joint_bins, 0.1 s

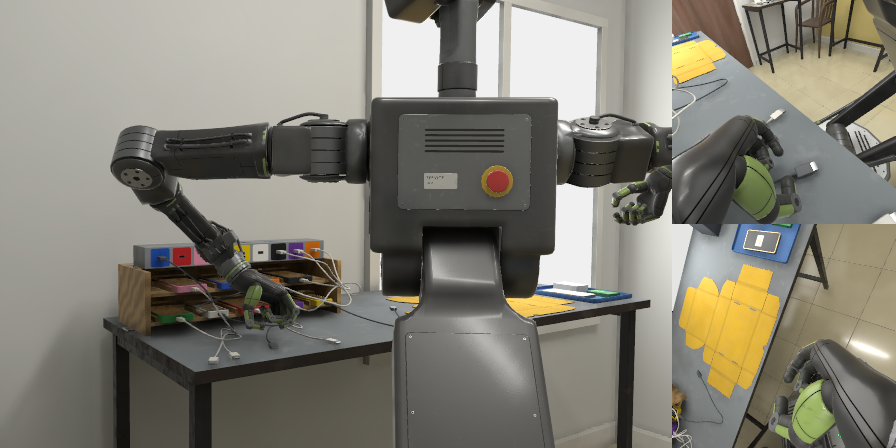R joints 117 79 -115 76 -51 77 -120, 471 -419 266, -3 91 -42, 55 -33 -77, 8, tips 17 30 107, 18 64 108, 6 44 74, -10 40 66, -21 39 59. L joints 91 91 -128 109 -50 60 111, 220 333 28, -43 -15 -89, -34 94 1, 15, tips 18 -26 106, 17 -68 108, 6 -43 74, -10 -40 66, -21 -39 59. Torso joints 418. Base. Camera -1056 143 303, 100 5 -5, 5 -100 1

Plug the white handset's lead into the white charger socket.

128 128 128 128 128 128 128 23 128 128 128 128 128 128 128 128 128 128 128 128 128 128 128 128 131 129 132 123 124 128 41 128 128 128 128 128 128 128 128 128 128 128 128 128 128 128 128 128 128 128
